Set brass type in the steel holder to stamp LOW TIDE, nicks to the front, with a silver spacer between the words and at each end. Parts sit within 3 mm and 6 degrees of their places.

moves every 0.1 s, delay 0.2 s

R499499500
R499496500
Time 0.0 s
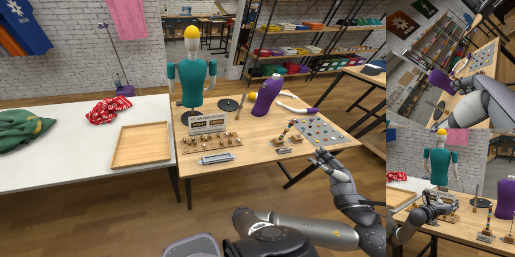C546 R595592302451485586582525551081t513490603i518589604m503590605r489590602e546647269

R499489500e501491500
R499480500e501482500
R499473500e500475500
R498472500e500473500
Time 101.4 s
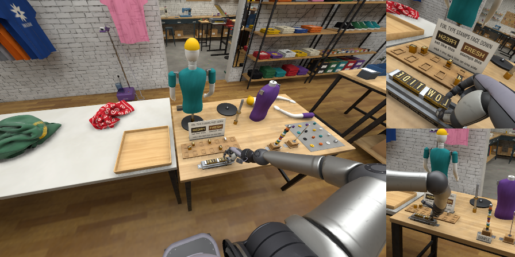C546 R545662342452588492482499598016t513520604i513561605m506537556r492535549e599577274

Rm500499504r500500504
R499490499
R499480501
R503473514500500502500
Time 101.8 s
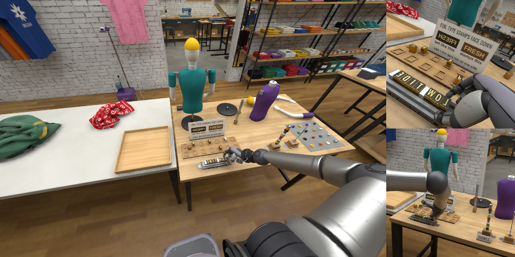C546 R545662341452588492482499598017t513519604i513560605m506536561r492534555e599576273

R507473530499500503500
R510481540499500504500
R511490540498501505500e493513517
R511496538499501505500m500501501e489510522
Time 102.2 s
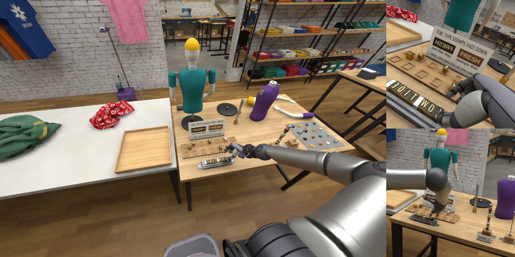C546 R547653349450586492482499598017t513518604i513560605m506536562r492534555e599575275

R510498540499500505500e483508530
R511499549499500505500
R512502555499500506500
R511507554499501506500
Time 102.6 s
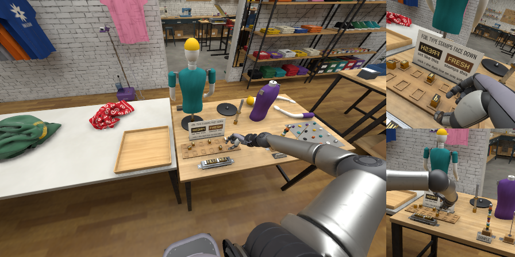C546 R550652361446583490483500598018t513518604i513560605m506537562r492534555e594578284

R509512544500501506500
R505517527
R503517513
R501512504
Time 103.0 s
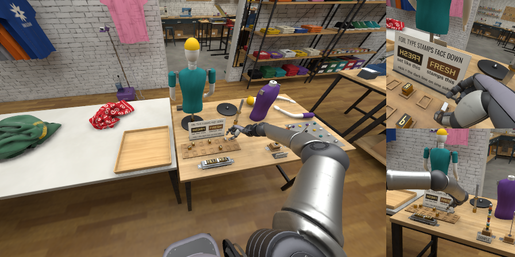C546 R554655378440579489482501598018t513518604i513560605m506537563r492534555e582586296

hold
hold
hold
R497505498
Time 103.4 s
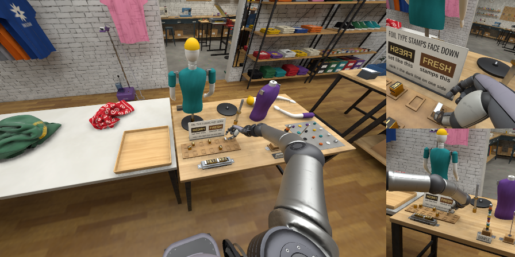C546 R555659380439579490483500599018t513518604i513560605m506537563r492534555e579589298

R494511498
R493514498500499500500
R493512498
R495507498
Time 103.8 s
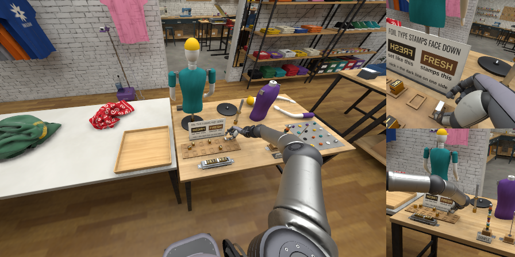C546 R553662380439579490483500599018t513518604i513560605m506537563r492534555e578591299

R497503499
hold
hold
hold
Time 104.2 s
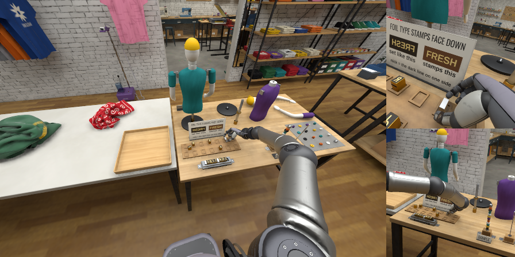C546 R552664380439579489482500598018t513518604i513560605m506537563r492534555e577593299

Rt500504500i500496500
Rt500505500i500495500
Rt500505500i500495500
Rt500504500i500495500
Rt500504500i500495500
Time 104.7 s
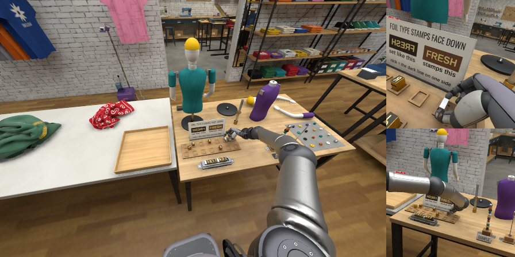C546 R552664380439579489482500598011t513522604i513556605m506537563r492534555e577593299

Rt500504500i500494500
Rt500503499i500496499
Rt501509497i502490496m500500498r500500498
Rt501516495i503484494m500500497
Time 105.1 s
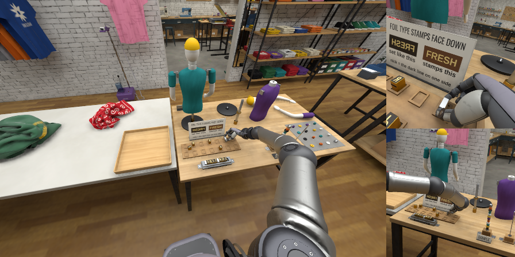C546 R552664380439579489482500598009t513524605i513553606m506537563r492534555e577593299

Rt502517494i503484494r500500497
R499497499t501518494m500500497
R499488499m500500497r500500498
R499477497t502517495i502484494r500500498
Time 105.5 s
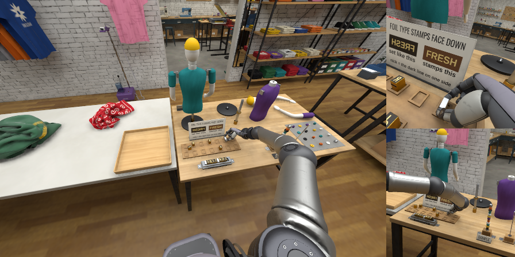C546 R552664380439579489482500598007t513525604i514552605m506537560r492534552e578593299

R499468486m500500497r500500498
R499465472
R497473455m500500497r500500498
R496484443
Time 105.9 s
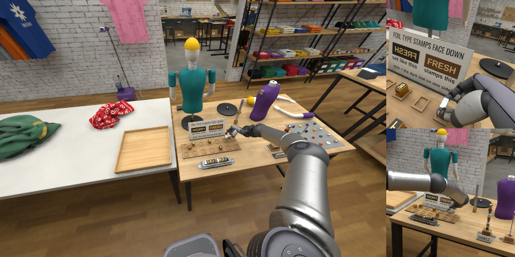C546 R552654374440579489483500598007t513525604i513552605m506537556r492534550e584584294

R494494436
R493499436m500501498r500501498
R491504442
R490509451
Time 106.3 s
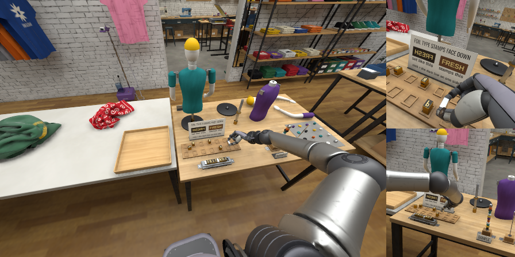C546 R552652357440579490483500599007t513525604i513552605m506537554r492534549e598581277

R492513466
R496515480r500501499
R498511491
R499506496
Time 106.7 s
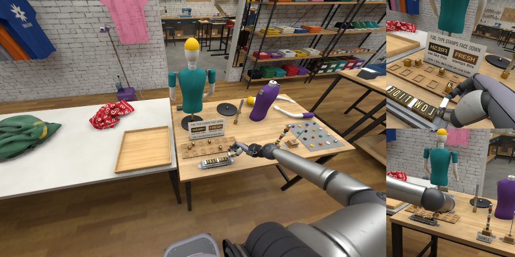C546 R549657343439579489483500598008t513525604i513552605m506538553r492535547e603591262

hold
hold
hold
hold
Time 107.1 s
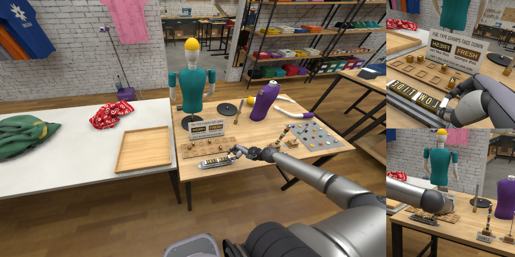C546 R549658343439579489482500598008t513525604i513552605m506538553r492536547e603591262

R499500500
R497502499
R497504499500499500500
R497505499e498494509
R498505500
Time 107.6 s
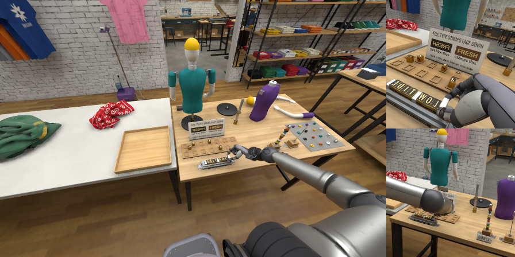C546 R549659342439579489482500598008t513525604i513552605m506538553r492536547e603591263

R499505500
R499505500
R499505499e497487512
R500505499
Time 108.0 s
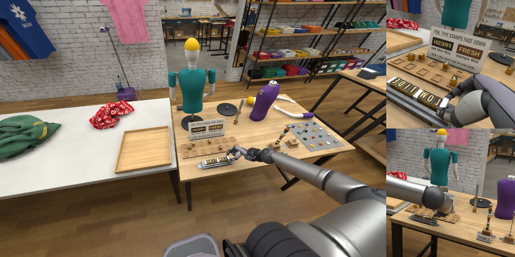C546 R548661342439579489481500598008t513525604i513552605m506538553r492536547e603589266

R500506499e496490510
R499505499e497496506
R499503500e498499503
hold
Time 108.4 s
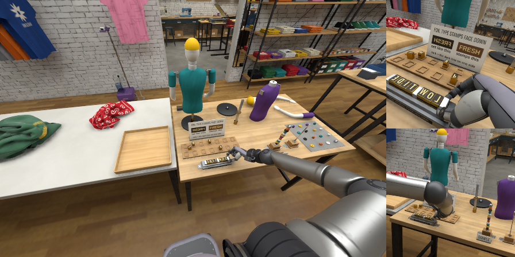C546 R549662342439579489481500598007t513526604i513552605m506538553r492536547e602585269

hold
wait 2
R499500500
hold
hold
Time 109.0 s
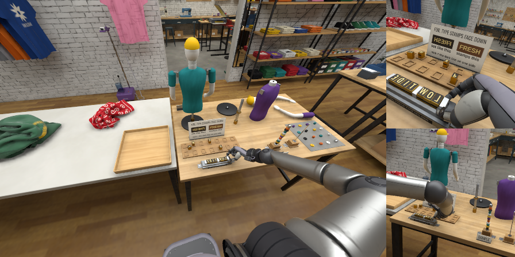C546 R549662343439579489481500598007t514525604i513552605m506538553r492536547e601584270

hold
Rt500510497i501490497
Rt500502500i500498500
Rt500499500i500501500
Rt500498500i500503500
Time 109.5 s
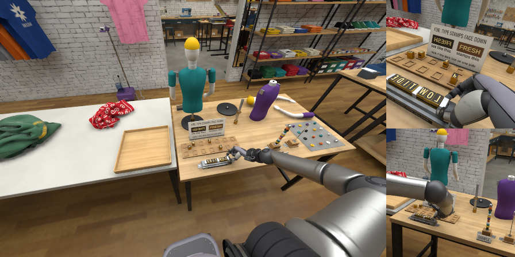C546 R548662343439579489481500598008t514525605i513553605m506538553r492536547e601584270

Rt500497500i500504500
Rt500495500i500507500m500500501r500499501
Ri500508500m500499504r500499504
Ri499508500m500500505r500500505
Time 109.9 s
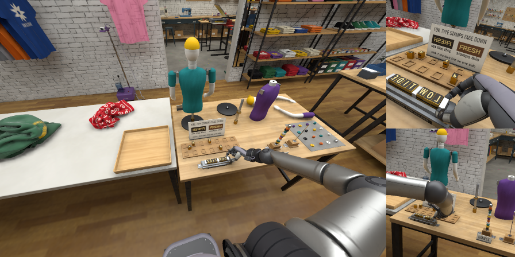C546 R548662343439579489481500598013t514521605i513555605m506538553r492536547e601584270

Rt499499499i499503500m499500505r500500506
Ri499500500m499500505r500499505
R499497500t499500500i500499500
R499493499m500500502r500499502
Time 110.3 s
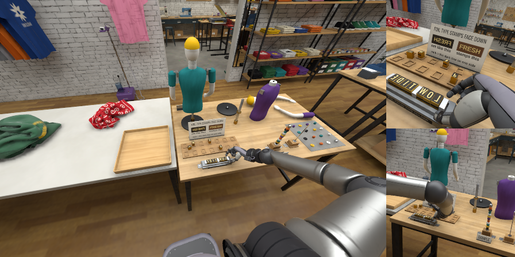C546 R548662343439579489481500598019t513518604i512562605m505538559r492535553e601584269

R499488499m500500502
R500483499i500499500r500500501
R507476498499500502500e497470504
R515470498499500504500m500499501e496464502
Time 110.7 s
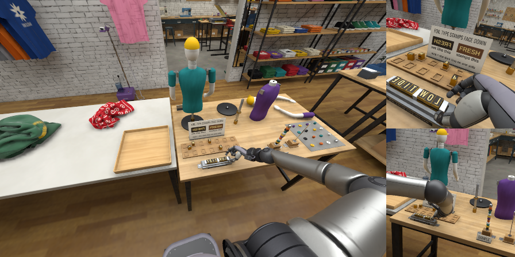C546 R548659343439579489481500598019t513518605i513561605m505537561r492534555e601581269

R523471498499501506500e496466500
R527476498499501507500e496475500
R525484498499501508500e497485500
R520489499499500507500
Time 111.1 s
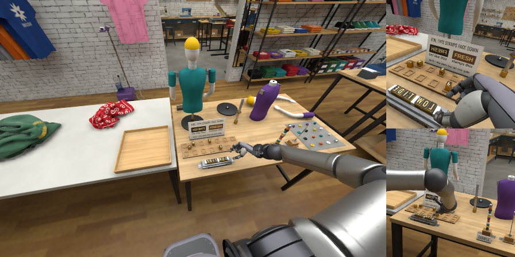C546 R555650342435575488482500598018t513518605i513561605m505536562r492534555e600570270

R512493499
hold
R501498499
hold
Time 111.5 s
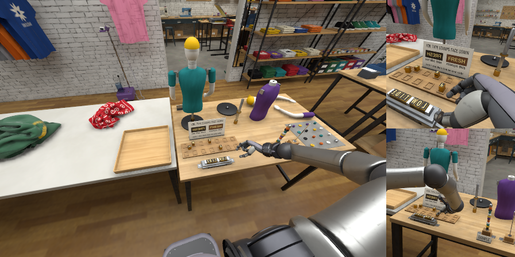C546 R560647342430571487482500598018t513518605i513561605m505536562r492534555e600568270

hold
hold
hold
hold
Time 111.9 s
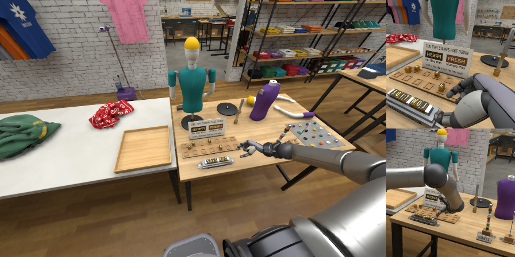C546 R560647342430571487482500598018t513518605i513561605m505536562r492534555e600568270

hold
hold
hold
hold
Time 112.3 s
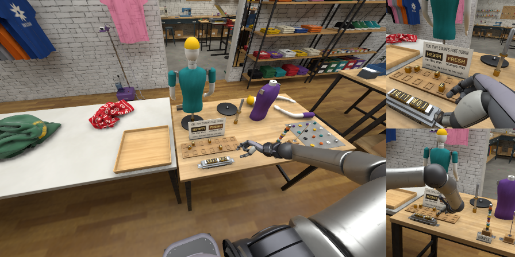C546 R560647342430571487482500598018t513518605i513561605m505536562r492534555e600568270

done
